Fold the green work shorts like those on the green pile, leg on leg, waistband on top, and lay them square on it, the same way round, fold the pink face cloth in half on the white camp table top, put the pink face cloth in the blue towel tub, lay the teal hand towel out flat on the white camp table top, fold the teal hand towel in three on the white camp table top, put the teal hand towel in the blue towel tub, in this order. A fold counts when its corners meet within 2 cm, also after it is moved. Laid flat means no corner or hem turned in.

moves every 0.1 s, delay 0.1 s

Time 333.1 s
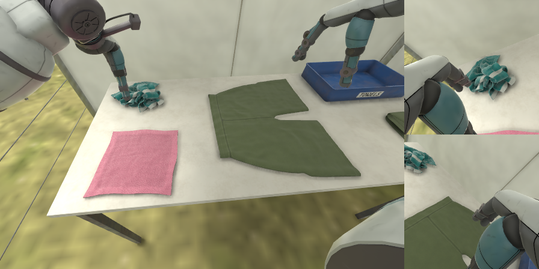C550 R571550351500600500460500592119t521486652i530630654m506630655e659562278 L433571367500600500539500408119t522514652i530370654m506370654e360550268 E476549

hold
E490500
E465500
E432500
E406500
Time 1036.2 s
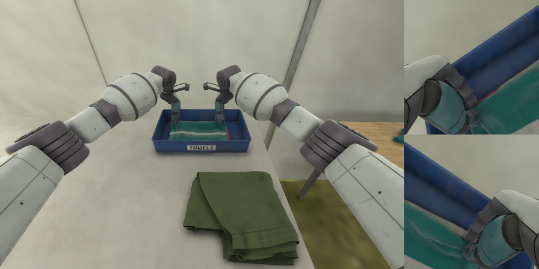C540 R518621429500595468501532595000t522549652i530569654m506567653e577569323 L461621429499595468499468405003t522453652i529428654m506430653e405568322 E500539

R500493497499500500500 L500493497499500500500
R500494497498500500500 L499494497498500500500
R500496497 L500496498
hold
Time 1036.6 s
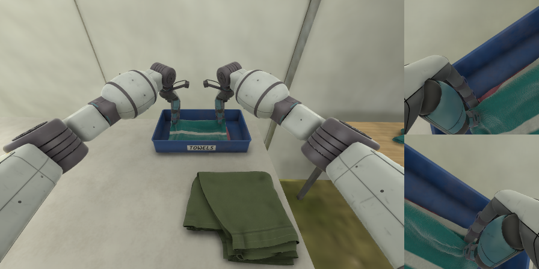C540 R518618428500594466501534594000t522549652i530569654m506567653e578568324 L461618428499594466499466406003t522453652i529428654m506430653e404567322 E500539

R500500500
hold
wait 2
L500504502
L500509503501500500500
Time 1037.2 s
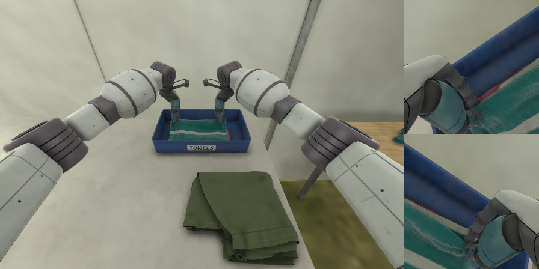C540 R518618427500594465501535594000t522549652i530569654m506567653e578568324 L461618428499594466499466406003t522453652i529428654m506430653e404567322 E500539

R500500500 L500511504
R500499500 L500510504501500500500
R500499499 L500508504501500500500
R500499499 L500508503502500500500
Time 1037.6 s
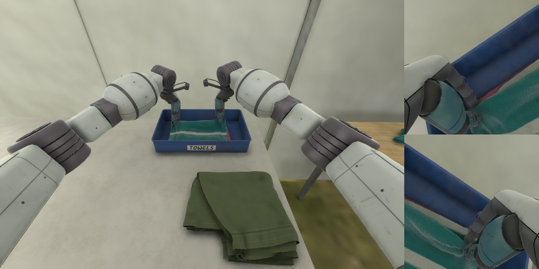C540 R518617427500594465501535594000t522549652i530569654m506567653e578568323 L461622429499594467499467406003t522453652i529428654m506430653e406569322 E500539

L500506503
R500499500 L499505502501500500500t502480493
R500499500 L500503502501500500500t502481493i500515494m500505498
R500499499 L500502501501500500500t502482494i500514495
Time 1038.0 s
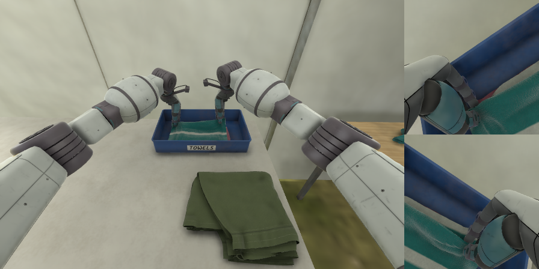C540 R518617427500594465501535594000t522549652i530569654m506567653e578568324 L461624431499595469499469405003t522453652i530428654m506430653e406570322 E500539

R500499499501501500500 L500501501502500500500t501487496i500511496m500503499
R500498499 L500500501502500500500t500497499i499504499m500499500
R500498499500500500500 L500500501502500500500t499505501i499498500m500496501
L500500501502500500500m500497501
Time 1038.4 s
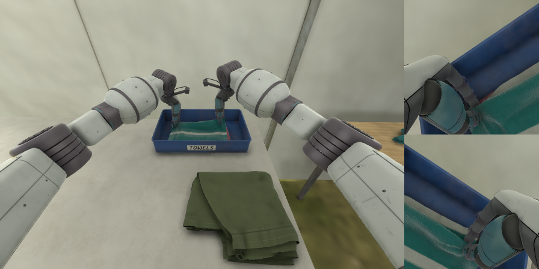C540 R518617427500594466502534594000t522549652i530569654m506567653e579568323 L461625431499596471499471404004t522453652i530428655m506429654e405570321 E500539

R501499500 L499501500502500500500t499507501i500495500m500494501
L500500500502500500500t499504500i500498499m500498500
L500500501503500499500t500506500i500496500m500496500
R500499499 L500499501503500499500t500501500i500499500m500500499
